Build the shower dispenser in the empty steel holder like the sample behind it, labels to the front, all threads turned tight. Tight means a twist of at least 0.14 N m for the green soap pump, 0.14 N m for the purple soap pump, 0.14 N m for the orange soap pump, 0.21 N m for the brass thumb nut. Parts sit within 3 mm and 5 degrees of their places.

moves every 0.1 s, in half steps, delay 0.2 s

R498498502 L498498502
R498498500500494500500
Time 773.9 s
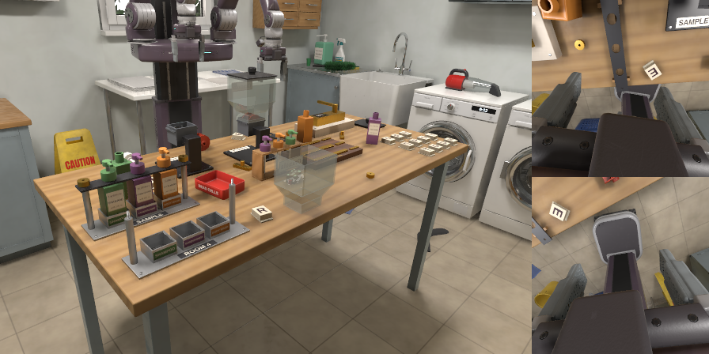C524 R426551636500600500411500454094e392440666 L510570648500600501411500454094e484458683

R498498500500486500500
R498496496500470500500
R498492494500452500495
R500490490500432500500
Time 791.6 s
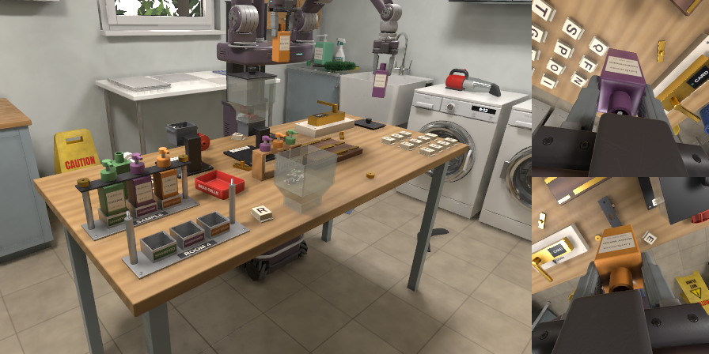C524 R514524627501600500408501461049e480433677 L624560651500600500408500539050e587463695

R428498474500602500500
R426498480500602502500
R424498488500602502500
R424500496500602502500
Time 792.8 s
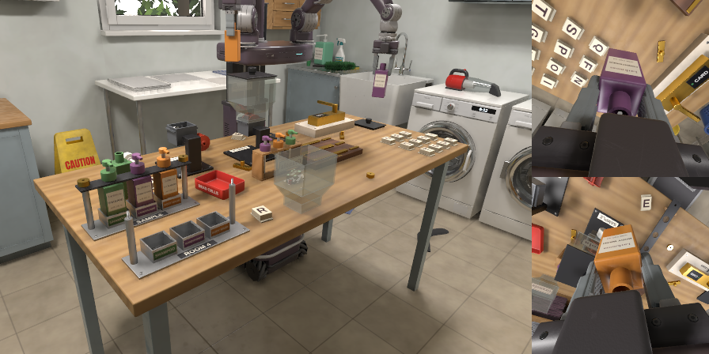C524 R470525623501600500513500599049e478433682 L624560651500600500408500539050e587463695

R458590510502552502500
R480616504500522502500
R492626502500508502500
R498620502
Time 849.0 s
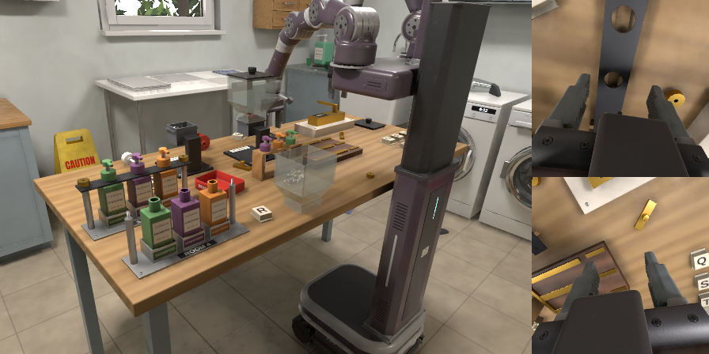C524 R581586657500600500588500548059e598462641 L510623652500600500571500571074e532513611

hold
hold
L498498496
hold
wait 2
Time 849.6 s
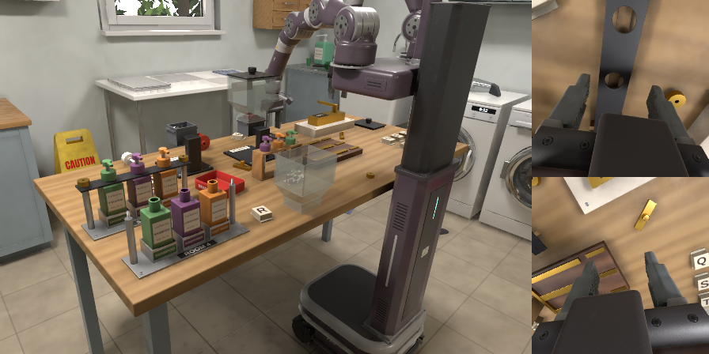C524 R581586657500600500588500548059e598463641 L510624652500600500571500571074e532513611

L500500498500500500481
L498504496
L496508492500498500500
L496508492
L496508492
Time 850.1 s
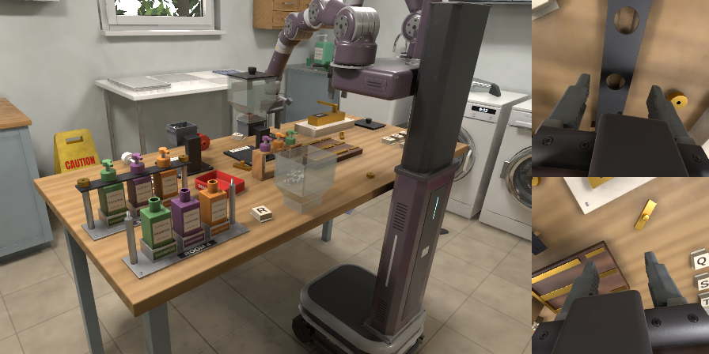C524 R581586657500600500588500548059e598463641 L510624652500600500571500571074e532514611

L498508494
L500508496
L500508498
L500510498
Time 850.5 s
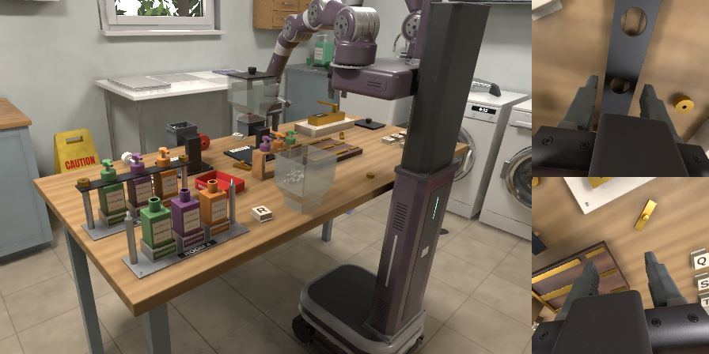C524 R581586657500600500588500548059e598463641 L509627651500600500570500571055e531516611

L502510498
L502510498
L502510500
L500508500
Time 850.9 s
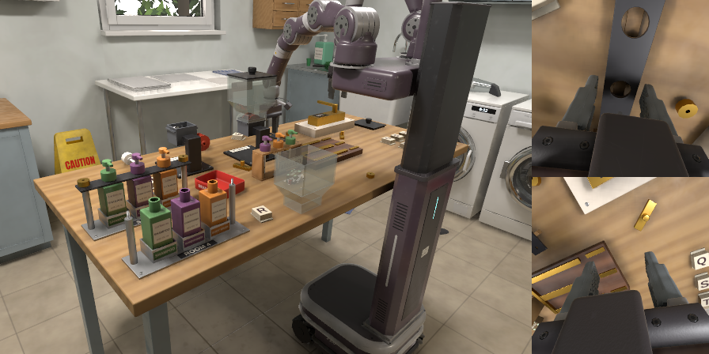C524 R581586657500600500588500548059e598463641 L509629651500600500570500571055e531518611

hold
hold
L502498498500498500478
hold
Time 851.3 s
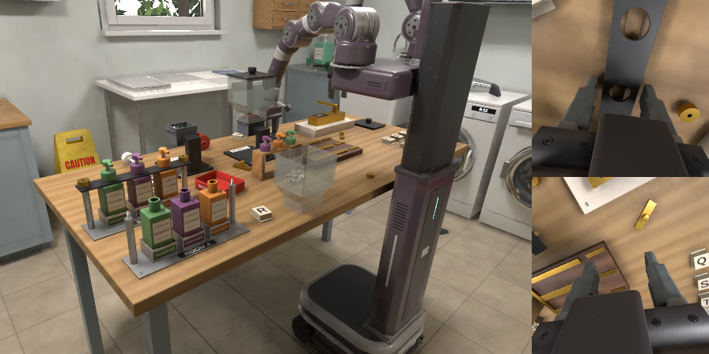C524 R581586657500600500588500548059e598463641 L509631651500600500570500571055e531520610

hold
L500498498
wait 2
L502488498
L502474496
L504450492
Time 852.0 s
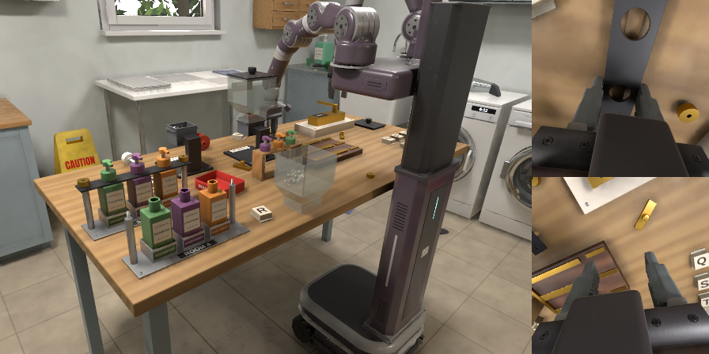C524 R581586657500600500588500548059e598463641 L509631651500600500569500572042e531520610

L506426486
L510400482
L512384476
L512374474
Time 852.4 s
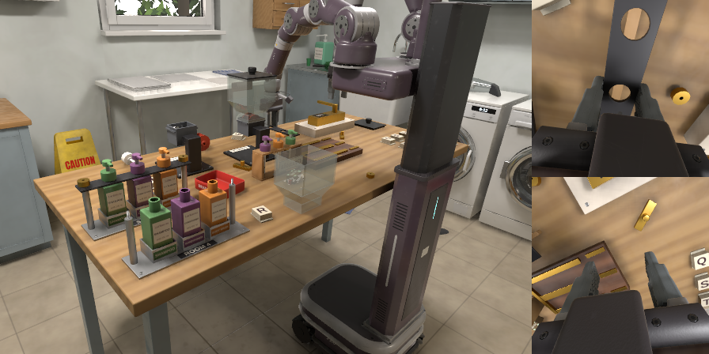C524 R581586657500600500588500548059e598463641 L510619649500600501569499572042e531510610

L512374474
L512372476
L512370476
L514370474
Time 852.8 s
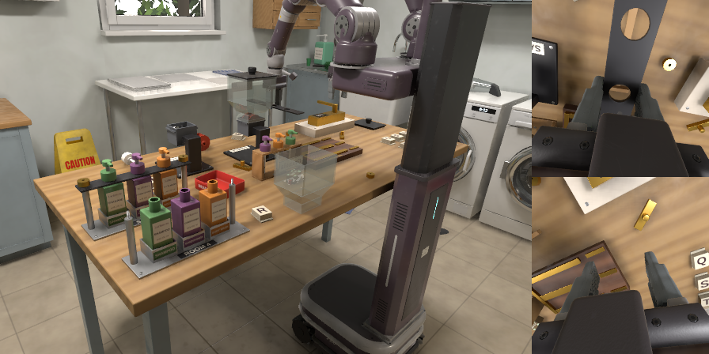C524 R581586657500600500588500548059e598463641 L512597645500600501569499572042e533485606

L514370474
L514370474
R500498498500498500500 L510372474
R492500500500492500500 L504378466500496500500
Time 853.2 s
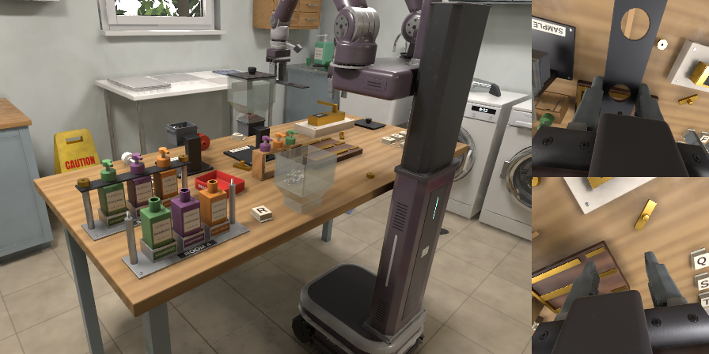C524 R581586657500600500588500548059e598463641 L514567640500600501569499572042e539464596

R482502502500480500500 L492386454500490500500
R464504504500462500500 L468416428498476498500
R444504508502444500500 L445450406498464498500
R424508512502424500500 L429476394498458500500
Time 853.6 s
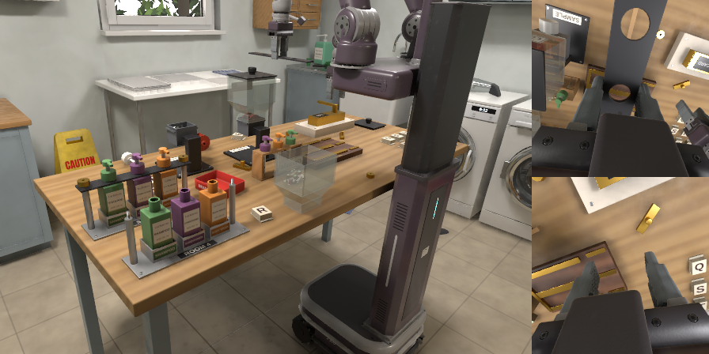C524 R579587657500600500583500556059e597463641 L514543632500600501566499575042e544449583

R410510515500408502500 L423488390498454500500
R404512517500400502500 L423496388498454500500
R404512517500400502500 L427500390498454500500
R404514517500400500500 L433502388498454500500
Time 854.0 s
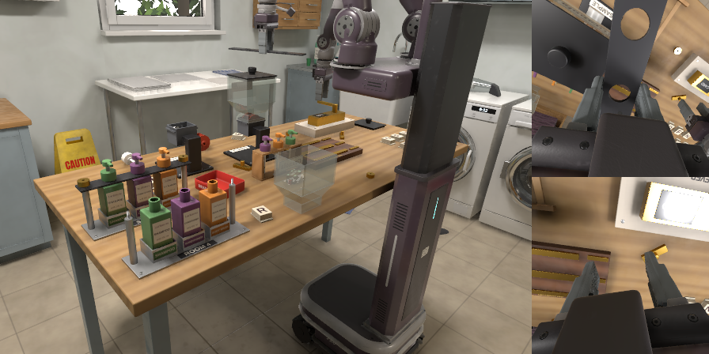C524 R562589660500600500538500592059e589468641 L500539611501600502540498592042e541444570

R404520517500398502500 L435502384498454500500
R406540517502400502500 L439500382498454502500
R414562517502410502500 L441500382496454502500
R444592510500442502500 L447500380496454500500
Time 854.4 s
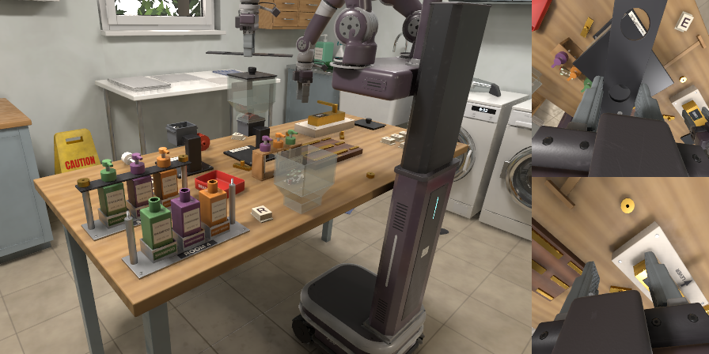C524 R542593664501600500467500594059e579479641 L486540588501600502508498600042e536443560

R476612506500474504500 L451500378498452500500
R498610502 L453498376498452502500
R504588500 L455498378498454502500
R504564500 L453504376498454500500
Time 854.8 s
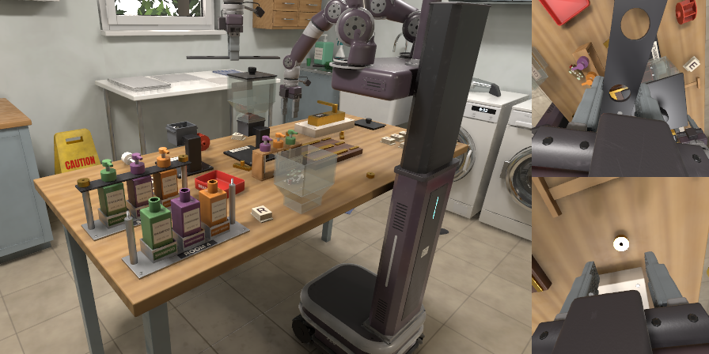C524 R532613667501600500436501576059e571500643 L475540564501600502475499597042e532443551

R504540500 L453512378498456500500
R502518500 L451528382498456500500
L453544394496462502500
R504498500500500500500 L462576428496474502500
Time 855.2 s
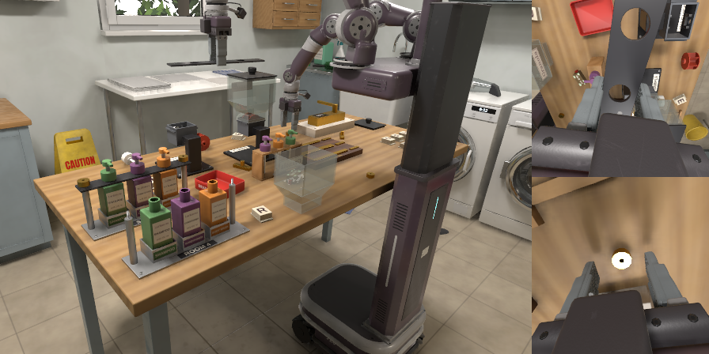C524 R532625666500600500436500577059e571514643 L465542539501600502446499584042e525446542

R504498502 L472604464498488502500
L478620488
L480620496
L484604498
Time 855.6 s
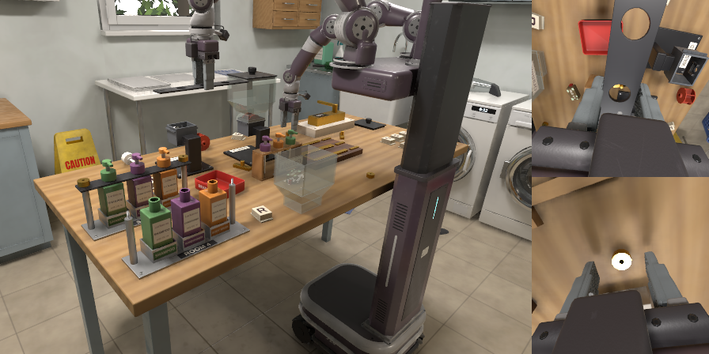C524 R532625666500600500436500577059e571514643 L458556526501600501433500574042e513457535

L488584496
R504498498 L492558498
L498536498
L500514500
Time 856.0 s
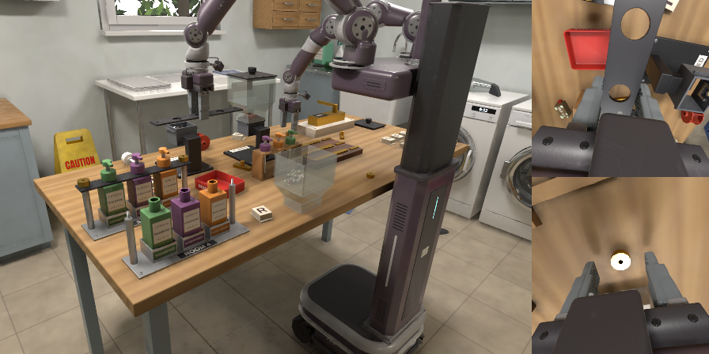C524 R532625667500600500436500577059e571514643 L454580526501600501433500574042e502471533

hold
hold
L504498500
R502498500500500500480
R504502500
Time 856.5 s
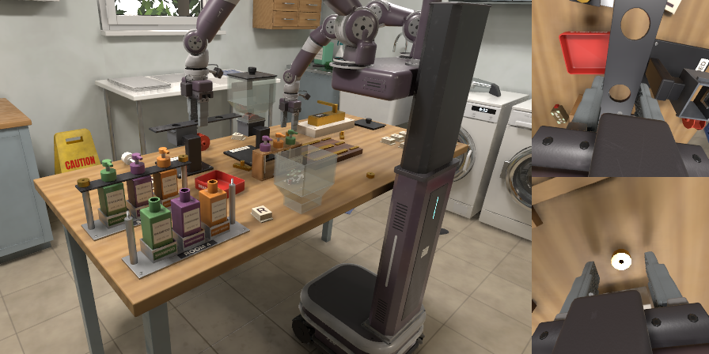C524 R532625667500600500436500577059e571514643 L453583526500600501433500574042e500474533

R504508502
R506510504
R504510504
R504510502
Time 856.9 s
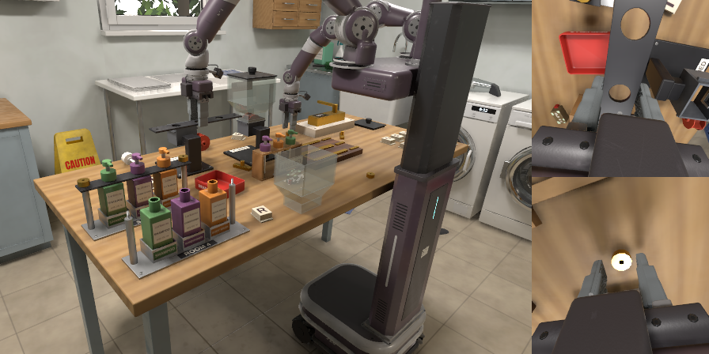C524 R532626667500600500436500577039e571515643 L453584526500600501433500574042e500474533

R504510500
R504510500
R502510500
R502510500
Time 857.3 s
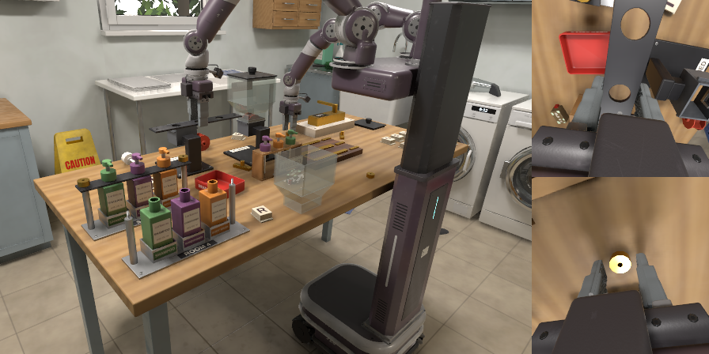C524 R532628667500600500436500577039e571518644 L453583526500600501433500574042e500474533

R502508500
R502510498
R504510498
hold
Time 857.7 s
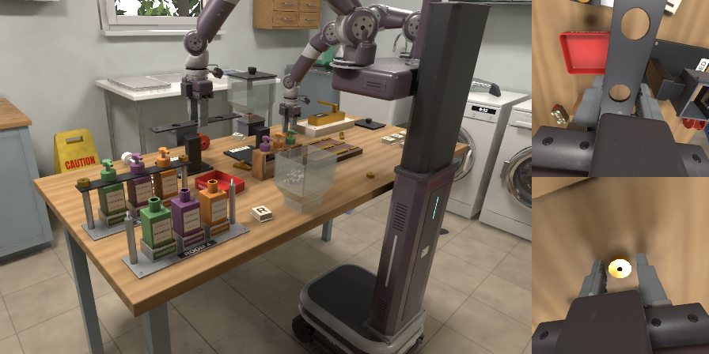C524 R532631667500600500436500577039e571520644 L453583526500600501433500574042e500474533

hold
R502498500500500500480
hold
hold
hold
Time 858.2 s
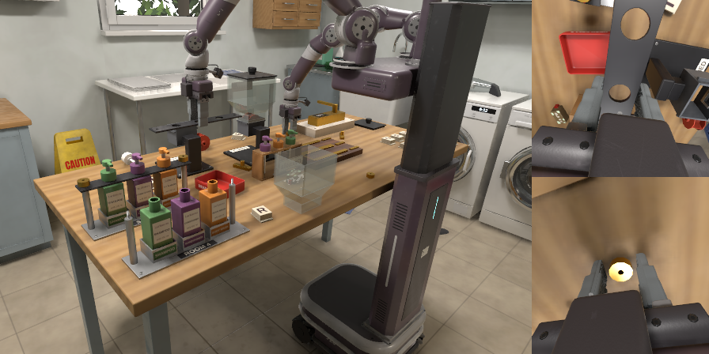C524 R532632667500600500436500577039e571522644 L453583526500600501433500574042e500474533

hold
hold
hold
hold
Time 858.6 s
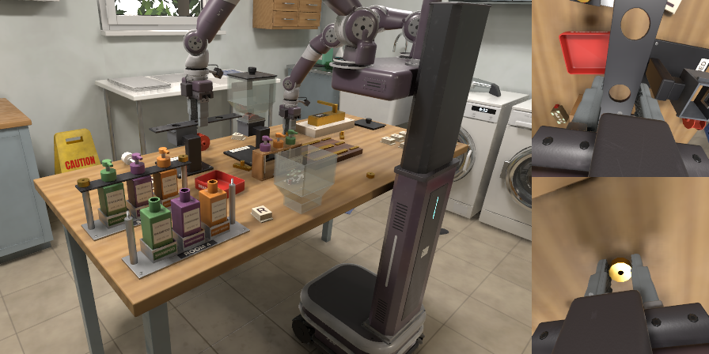C524 R532632667500600500436500577026e571522643 L453584526500600501433500574042e500474533

hold
R502498500500500502504
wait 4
R502488500
R504472500
R502444500
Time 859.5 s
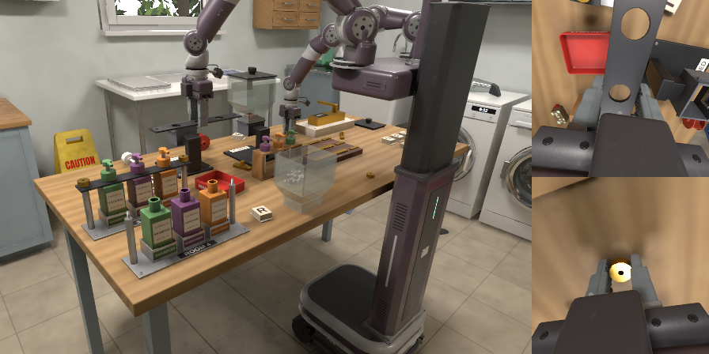C524 R532632667500600500436500577027e571522644 L453584526500600501433500574042e500474533

R504422500
R502394500
R508378498
R524374500500506498500
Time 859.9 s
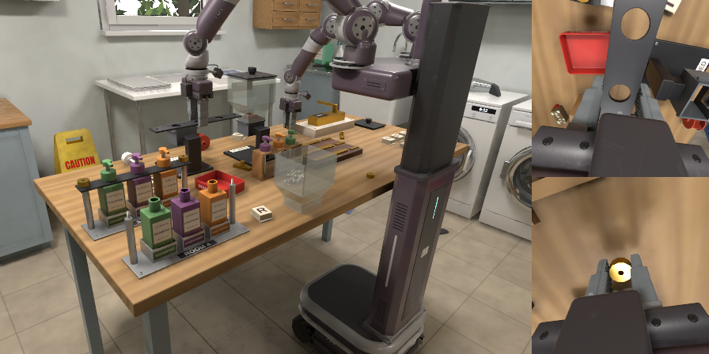C524 R532622667499600500436499577027e571511644 L453584526500600500433500574042e500474533

R550388502500514498500
R584416505498524498500
R616446507498532498500
R634470507498538498500
